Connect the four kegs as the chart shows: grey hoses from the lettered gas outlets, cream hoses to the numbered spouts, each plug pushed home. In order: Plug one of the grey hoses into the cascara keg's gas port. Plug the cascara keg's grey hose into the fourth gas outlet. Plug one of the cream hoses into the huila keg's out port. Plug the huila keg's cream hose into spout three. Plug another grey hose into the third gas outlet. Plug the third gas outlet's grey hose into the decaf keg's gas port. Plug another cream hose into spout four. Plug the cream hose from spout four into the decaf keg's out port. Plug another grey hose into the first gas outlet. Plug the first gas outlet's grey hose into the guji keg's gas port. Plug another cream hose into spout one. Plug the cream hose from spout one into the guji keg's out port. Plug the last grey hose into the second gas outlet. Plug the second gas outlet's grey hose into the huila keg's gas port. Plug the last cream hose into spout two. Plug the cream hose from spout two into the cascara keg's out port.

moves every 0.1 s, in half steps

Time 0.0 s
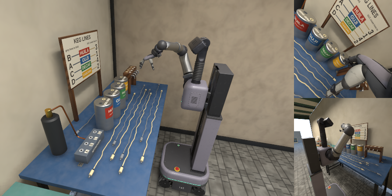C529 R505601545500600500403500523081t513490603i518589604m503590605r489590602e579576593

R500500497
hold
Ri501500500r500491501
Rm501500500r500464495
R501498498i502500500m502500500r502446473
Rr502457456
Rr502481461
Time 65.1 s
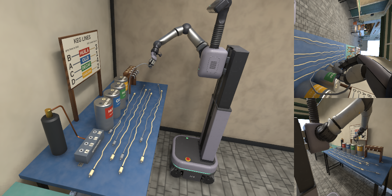C529 R511607579445583487523500403008t511530604i520552606m505550605r492536548e589536627

hold
hold
hold
R494490501500498503500
R484478505499498504500
R466460512498500509500
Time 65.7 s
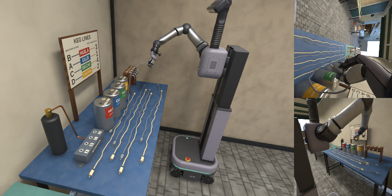C529 R509605580444582486524501403008t511530604i520552606m505550605r492536548e589536627

R451442518497500510500
R437428522496502515500
R429420524495502516500
R423422519496506522500
R415430513494512528500
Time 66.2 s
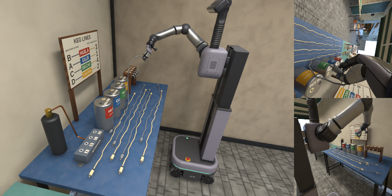C529 R496592584436575486523501403008t511530604i520552606m505550605r492536548e587536626

R406444501494520538500
R400458492493526545500
R397468486493530548500
R402476483495532549500
R419482483496528542500
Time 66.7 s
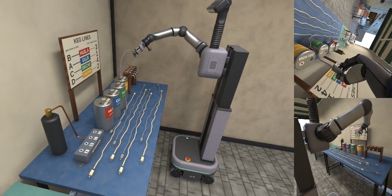C529 R477584584416554496505501400008t511530604i520551606m505550606r492536548e581541625

R440488487496522532500
R465492490497514520500
hold
hold
R500498497
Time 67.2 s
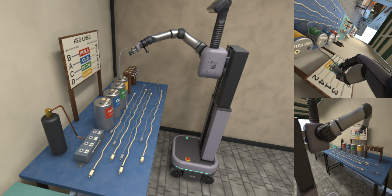C529 R470582583410544502497500400008t511530604i520551606m505550606r492536548e578546625

hold
hold
R493502492500504503500
R485508483501508506500
R469518471501514508500
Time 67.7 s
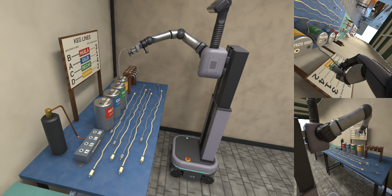C529 R469583582410542504495500400008t511530604i520551606m505550606r492536548e578546624

R453528459501520511500
R438538450502528514500
R431546442502532517500
R432552438502534517500
R438558437502534517500
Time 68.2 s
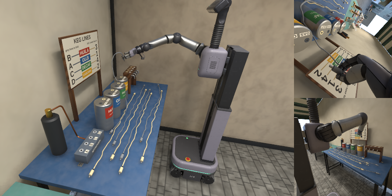C529 R456591574409534522477500403008t510530604i520551606m505550606r492536548e568554615

R449562438503532515500
R463564444503528512500e460554421
R475554453503522510500e472544435
R485540463502516507500e481534450
hold
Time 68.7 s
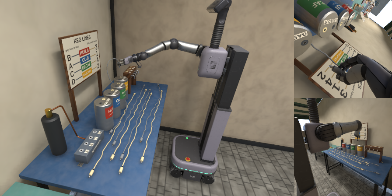C529 R449601566411528537461500408008t510530604i520551606m505550606r492536548e561564602

R499510489500506503500
hold
hold
R501500498500500500500
hold
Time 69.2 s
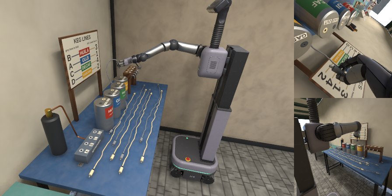C529 R449602565412527539460500408008t510530604i520551606m505550606r492536548e560566601

hold
R504522498495500506500
R506548499491502515500
R507578500483502525500
R508594503478504531500
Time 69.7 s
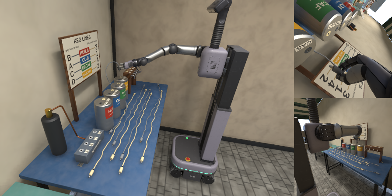C529 R449610564410522538460492409008t510530604i520551606m505550606r492536548e560575603

R510596507480504533500
R511588506482504529500
R509566505489502521500
R508546499
R506528499
